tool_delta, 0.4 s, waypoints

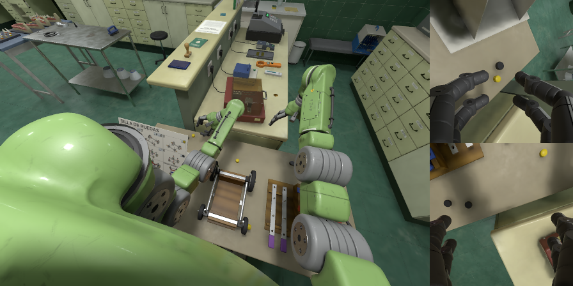R 344 524 447, 0 100 0, -82 0 57, 126, tips 18 -74 147, 18 74 147, -18 74 147, -18 -74 147. L -74 631 535, -67 73 16, -48 -58 66, 33, tips 18 25 146, 18 -24 147, -18 -25 147, -18 25 147. Base. Head 30 55. Camera 795, 0 83 56, 100 0 0

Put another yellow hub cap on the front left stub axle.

R500500500r500500500 L490502530498491448501t500500500i500500500m500500500r500500500 B500500500
